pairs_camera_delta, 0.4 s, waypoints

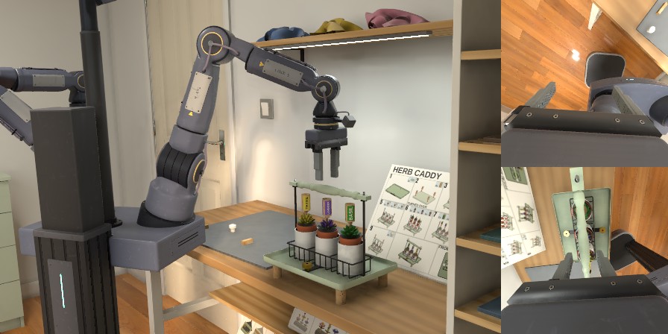R 201 19 1438, 4 98 17, -80 13 -59, 45. L -563 -64 1849, 4 99 17, 92 3 -39, 110. Base. Camera 564, -4 -99 -17

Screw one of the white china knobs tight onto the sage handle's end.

R: position x=-14 y=-17 z=+22 rotation rx=+0.1 ry=-0.5 rz=-0.1 grip=-5 | L: position x=+0 y=+0 z=-1 | base forward=+0 left=-1 turn_left=+0.0
